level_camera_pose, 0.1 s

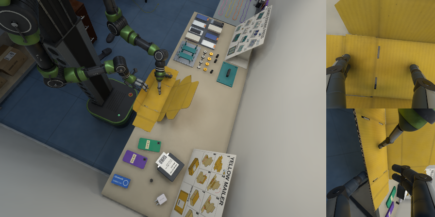R -61 956 501, 74 59 -32, 54 -80 -24, 55, tips 0 -39 146, 12 33 146, -12 33 147. L 83 1020 581, 27 96 -9, -39 2 -92, 126, tips 0 76 145, 12 -74 147, -12 -75 145. Base. Camera 1887, 7 93 36, 100 -8 0
R485739375574559468554420476055t500500500i500500500m500500500 L521755395527596491461502408126t500500500i500500500m500500500 B500500500

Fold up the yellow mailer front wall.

R492736372572562469557422475039t500510499m500501500 L520757396526596491461502408126m500507503
